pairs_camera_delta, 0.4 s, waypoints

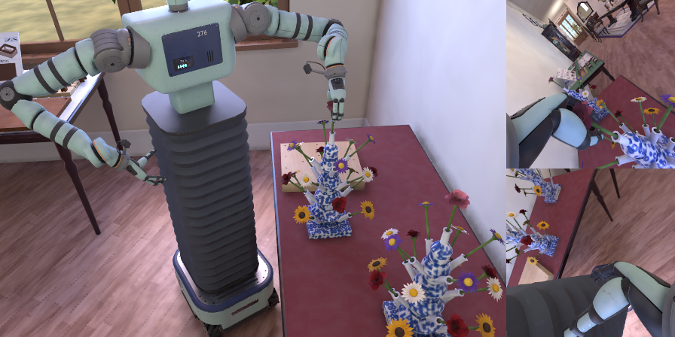R -312 -11 1341, 64 -30 70, 31 94 12, 81, tips 13 -10 103, 18 89 104, 3 90 105. L 248 -157 1224, 6 83 56, -14 -55 82, 10, tips 13 -27 104, 20 -53 105, 5 -46 104. Base. Camera 1781, -6 -80 -60

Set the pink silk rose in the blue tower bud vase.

R: position x=+0 y=+0 z=+0 thumb thumb_x=+0 thumb_y=+0 thumb_z=+0 | L: grip=+43 thumb thumb_x=+0 thumb_y=+23 thumb_z=+0 index index_x=+0 index_y=-24 index_z=+0 middle middle_x=+0 middle_y=-27 middle_z=+2 | base forward=+0 left=+0 turn_left=+0.0
